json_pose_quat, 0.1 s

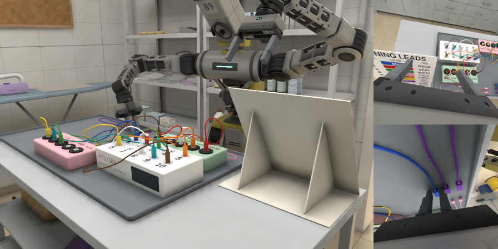R 373 -277 23, 18 55 -82, -95 32 1, 17. L 503 283 339, 60 -16 -79, -26 -97 0, 110. Base. Camera 1294 659 388, -78 -57 -26, -58 81 -2
{"right": {"position": [0.373, -0.277, 0.023], "rotation": [0.244, -0.554, 0.776, 0.178], "gripper": 0.017}, "left": {"position": [0.503, 0.283, 0.339], "rotation": [0.042, 0.938, -0.122, 0.323], "gripper": 0.110}, "base": [0.000, 0.000, 0.000]}

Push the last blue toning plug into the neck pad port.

{"right": {"position": [0.374, -0.277, 0.021], "rotation": [0.245, -0.555, 0.776, 0.175]}}
